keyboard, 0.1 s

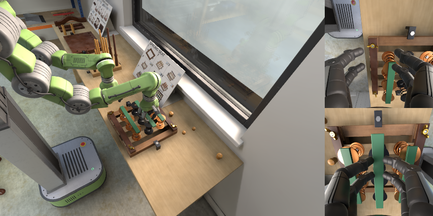R -5 752 588, 0 100 -1, -83 0 -55, 15, tips 18 -16 146, 18 15 146, -18 15 146, -18 -16 145. L -219 750 693, 1 100 0, 85 -1 53, 60, tips 19 38 147, 18 -38 146, -18 -38 146, -18 37 147. Base. Camera 911, 7 75 66, 100 -9 0

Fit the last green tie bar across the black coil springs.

R> a4 f5 w5 x15 L> a5 f3 w3
